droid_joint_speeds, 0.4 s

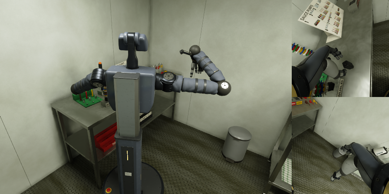R joints 113 99 -69 134 -96 107 -123, 331 -430 1179, 0 0 -100, 87 -50 0, 96, tips 15 -12 123, 21 106 124, 4 106 125, -13 107 122, -28 104 102. L joints 38 52 -52 130 29 -89 67, 465 207 906, -1 0 -100, -99 -11 1, 44, tips 16 -18 124, 24 -78 125, 6 -78 125, -10 -41 66, -21 -39 59. Torso joints 703. Base. Camera -952 -188 1613, 88 9 -46, 11 -99 2

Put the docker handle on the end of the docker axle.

[-0.01, 0.01, -0.01, 0.00, -0.01, -0.01, 0.00, 0.00, 0.000, 0.000, 0.000, 0.000, 0.000, 0.000, 0.000, 0.000, 0.000, 0.000, 0.000, 0.000, 0.000, 0.000, 0.000, -0.14, -0.03, -0.17, -0.15, -0.27, 0.21, 0.09, 0.54, -0.002, 0.007, 0.000, 0.000, 0.000, 0.000, 0.000, -0.003, 0.001, 0.000, 0.000, 0.000, 0.000, 0.000, 0.000, 0.003, 0.000, 0.000, 0.000]
